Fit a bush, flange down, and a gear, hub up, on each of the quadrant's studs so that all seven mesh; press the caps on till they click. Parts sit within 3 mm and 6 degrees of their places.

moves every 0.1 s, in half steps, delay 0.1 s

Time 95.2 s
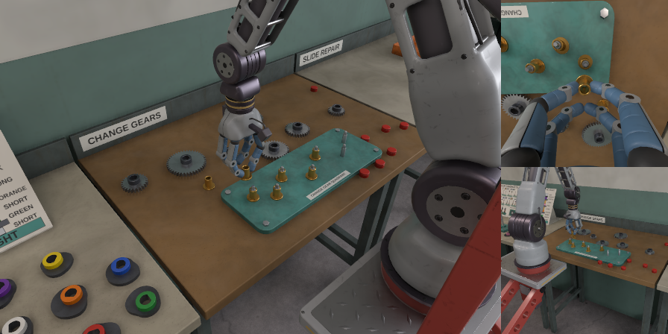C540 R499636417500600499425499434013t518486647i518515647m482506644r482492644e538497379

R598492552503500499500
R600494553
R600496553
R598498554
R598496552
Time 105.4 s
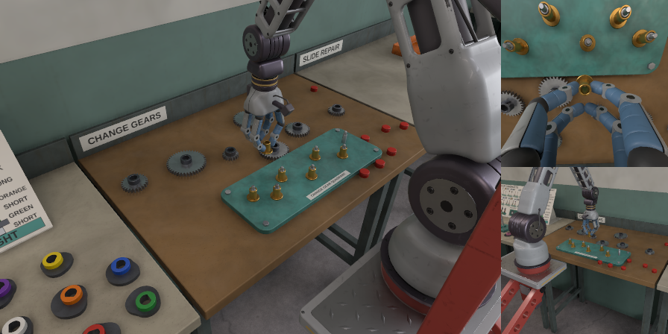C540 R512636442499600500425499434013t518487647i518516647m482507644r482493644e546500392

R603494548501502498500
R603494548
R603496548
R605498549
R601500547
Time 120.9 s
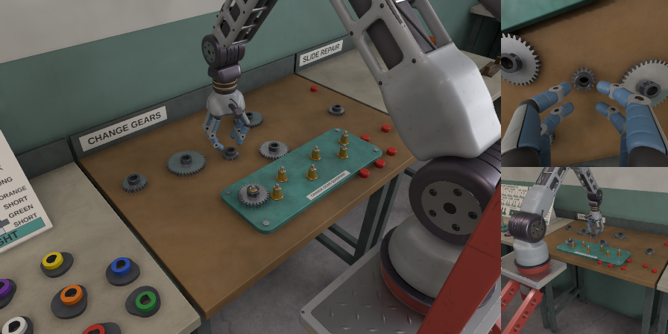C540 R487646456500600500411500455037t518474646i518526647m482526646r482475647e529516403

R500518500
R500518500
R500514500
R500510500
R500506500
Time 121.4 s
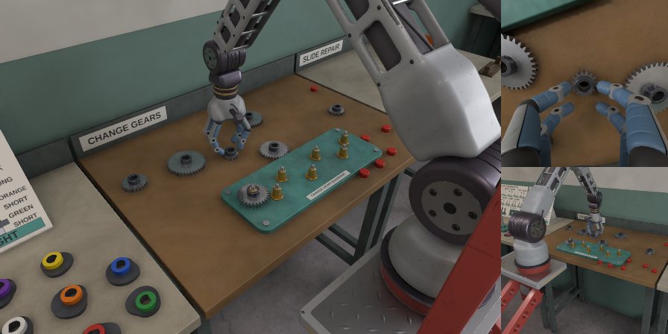C540 R487650455500600500411500455037t518474646i518526647m482526646r482475647e528518405

R500502500
hold
hold
hold
Rt500503500i500497500m500497500r500504500
R500502500t500507500i500493500m500493500r500507500
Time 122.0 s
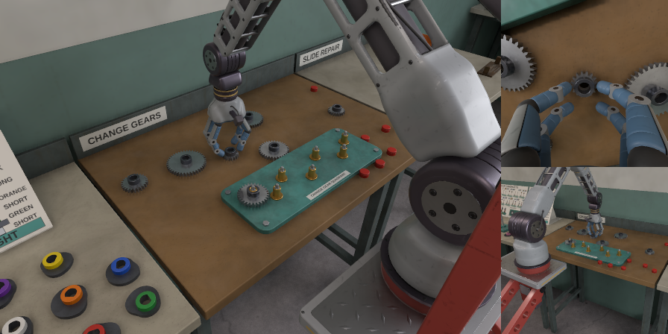C540 R487651455500600500411500455036t518474646i518526647m482526646r482475647e527518405

Rt500509500i500490500m500490500r500510500
Rt500505500i500495500m500495500r500505500
Rt500499500i500501500m500495500r500505500
R499502502t500507498i500490497m500493498r500507498
Rt500518493i500475490m500479491r500522490
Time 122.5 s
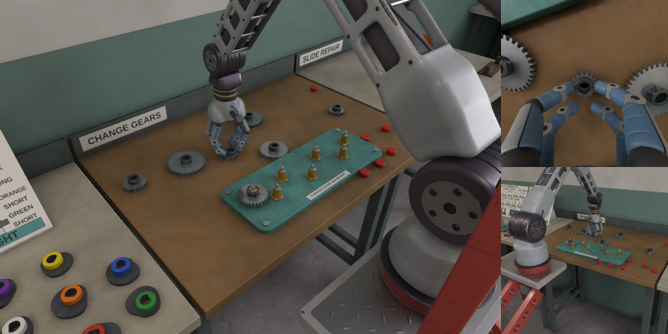C540 R487651455500600500411500455028t518479647i518522647m482516646r482484647e527518405

Rt500527487i500462480m500468481r500532481
Rt500529485i500460477m500472482r500528481
R501498498t500529485i500459477r500525484
R502484497500502500500t500528486m500475485
R506466492500506500500
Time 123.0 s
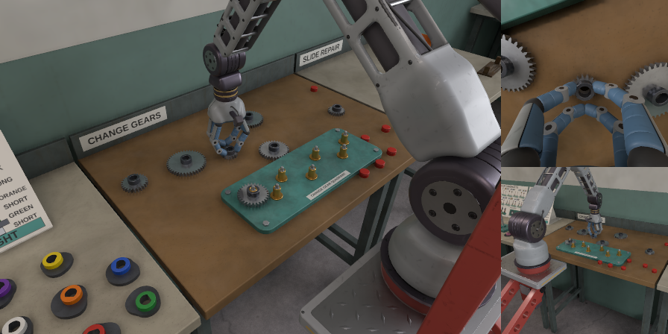C540 R487651455500600500411500455001t519491642i518508643m482504641r482498640e527519405

R520448475500514500500t499514493i500477486m500479488r500521488
R533442455500524500500t498507498i500485493m500486494r500513494
R544448438500530500500t498504500i500490496m500490496r500510496
R550462430500534500500t498503499i500491496m500491496r500509496
R554472428498536499500t498505499i500492497m500490496r500509496
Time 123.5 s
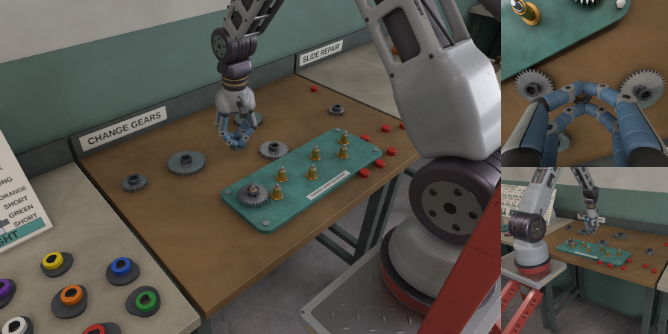C540 R494639445500600500404500472000t521493643i518505643m482506643r482495643e534508396

R553480429498538499500t498503499i500494498m500492497r500507497
R550486430498538499500t498501501i500497500m500495499r500504499
R552490427500536500500t498500501i500499501m500497500r500502500
R555494426500534500500t498499501i500501501m500498500r500501500
R556496424498532499500m500499500r500501500
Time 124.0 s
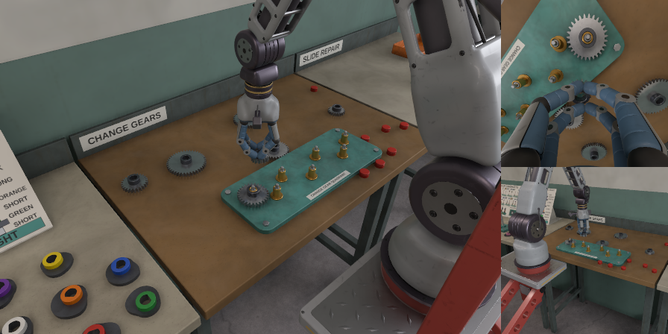C540 R508634427500600500400500505000t521492645i518506644m482507645r482494645e544497384

R550500433498528499500t498497501i500504501m500503500r500496501
R540504445498520499500t498497501i500504501
R526508465500512500500t498497501i500504501m500503501r500496501
R515510478r500497500
R506508492i500502500m500502500
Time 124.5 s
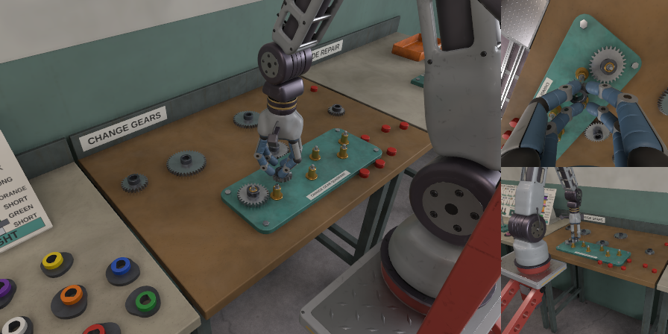C540 R518635413500600500403500524007t521488646i518510646m482510646r482490646e550491375

R501504498498500499500m500502500
R500502500r500499500
hold
Rt498499500
hold
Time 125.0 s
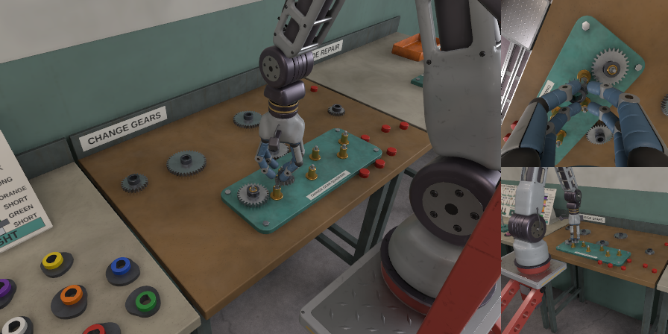C540 R518636412500600500403500524008t521488646i518512646m482512646r482487647e550492376

hold
Rt499498500i500502500m500502500r500500499
Rt499494501i500507501m500507501r500495500
Rt499489501i500512501m500511501r500490500
Rt499489501i500512501m500511501r500490500
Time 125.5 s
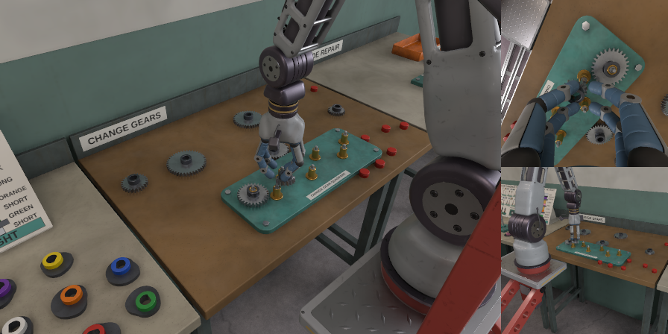C540 R518636412500600500403500524016t521484646i518516646m482516646r482482647e550492376

Rt498491500m500508500r500492499
Rt498493500
Rr500498499
Rt498497500r500501499
Rt497498500
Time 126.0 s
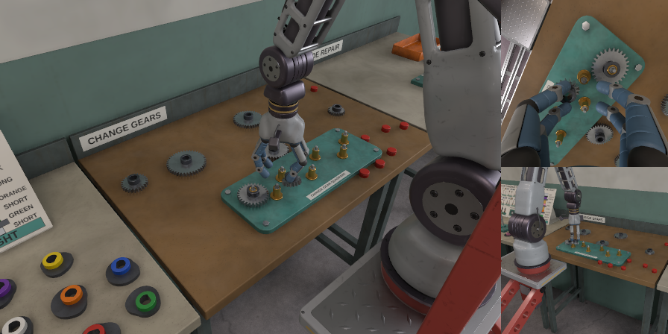C540 R518636412500600500403500524038t520472647i518526647m482526647r482470647e550492376

Rt498506499i500491498m500491498r500510498
Rt498516495i500478492m500478492r500523493
Rt498524491i500467485m500467485r500534486
Rt498514495i500481492m500481492r500524491
Rt498500501i500501502m500501502r500504500
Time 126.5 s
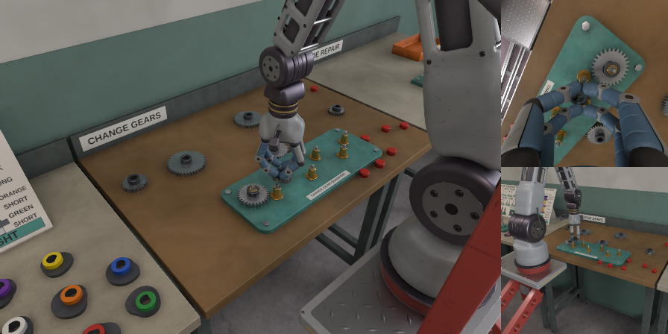C540 R518636412500600500403500524000t520490641i518504639m482503638r482492640e550492376

Rt498500502i500500503m500502504r500500502
Rt498498503i500504504m500504504r500497502
Rt499492502i500512503m500511503r500491502
Rt499491502i500513503m500512503r500490502
Rt498493501i500512502m500511502r500491502
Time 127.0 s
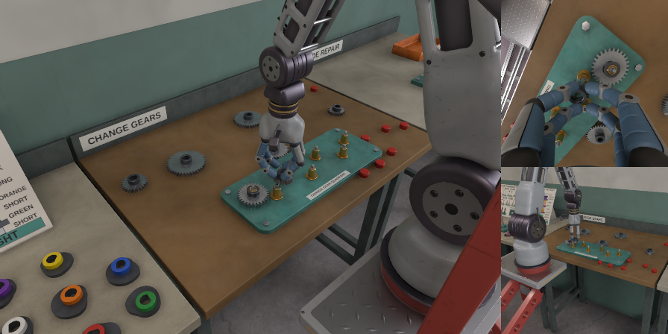C540 R518636412500600500403500524013t520483645i518512644m482512644r482487644e550492376

R496500495507500497500t498510499i500490499m500490499r500507499
R491502484520500492500t498517496i500479494m500479494r500517494
R484502477527500489500t498520494i500475490m500475490r500522491
R483500479526500491500i500483492m500483492
R487500487518502495500t498509497i500489495m500489495r500511495
